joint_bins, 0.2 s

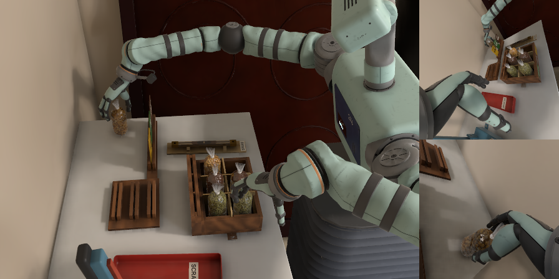R joints 86 55 -68 48 119 -61 -7, 726 -302 74, 0 0 -100, 87 50 0, 58, tips 12 4 105, 18 75 106, 3 75 106. L joints 75 117 -40 131 141 -65 13, 396 267 251, 1 0 -100, -71 71 -1, 81, tips 13 10 103, 18 -89 104, 3 -89 106. Torso joints 166. Base. Camera 545 837 923, -7 -76 -65, -100 9 0

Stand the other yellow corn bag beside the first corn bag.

127 127 129 127 128 129 126 185 128 128 128 128 128 128 128 128 128 128 128 128 128 128 128 128 255 128 128 128 128 128 128 128 128 128 128 128 128 128
